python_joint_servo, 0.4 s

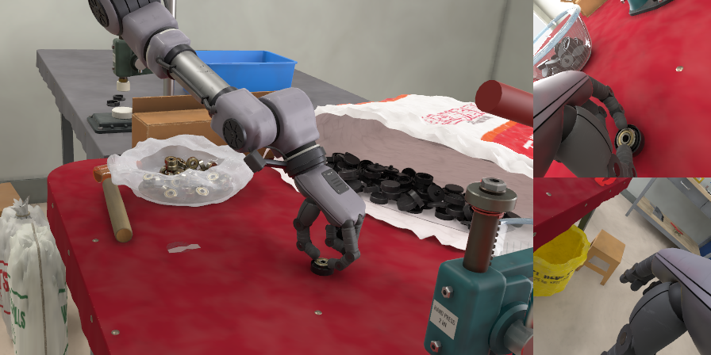R joints 48 -22 17 139 35 -141, 616 88 803, 0 0 -100, 100 0 0, 96, tips 15 -12 123, 26 105 124, 5 106 125, -16 106 122, -40 102 103. L joints 24 26 39 17 -31 14, 524 586 760, 1 -1 -100, -87 -50 0, 9, tips 15 -28 109, 22 -60 110, 5 -44 68, -12 -41 60, -27 -38 55. Torso joints 536. Camera 1169 144 1175, -83 43 -35, 43 90 8
right.servo_j([0.831, -0.393, 0.293, 2.433, 0.615, -2.455])
right.gripper.move(0.096)
right.move_thumb(0.015, -0.012, 0.123)
right.move_index(0.026, 0.105, 0.124)
right.move_middle(0.005, 0.106, 0.125)
right.move_ring(-0.016, 0.106, 0.122)
right.move_little(-0.040, 0.102, 0.103)
left.servo_j([0.417, 0.458, 0.682, 0.304, -0.538, 0.250])
left.gripper.move(0.009)
left.move_thumb(0.015, -0.028, 0.109)
left.move_index(0.022, -0.060, 0.110)
left.move_middle(0.005, -0.044, 0.068)
left.move_ring(-0.012, -0.041, 0.060)
left.move_little(-0.027, -0.038, 0.055)
torso.move(0.536)

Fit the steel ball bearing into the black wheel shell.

right.servo_j([0.829, -0.393, 0.297, 2.434, 0.617, -2.457])
left.gripper.move(0.011)
left.move_thumb(0.016, -0.027, 0.109)
left.move_index(0.022, -0.061, 0.110)
left.move_middle(0.005, -0.044, 0.069)
left.move_ring(-0.012, -0.041, 0.061)
left.move_little(-0.027, -0.038, 0.056)
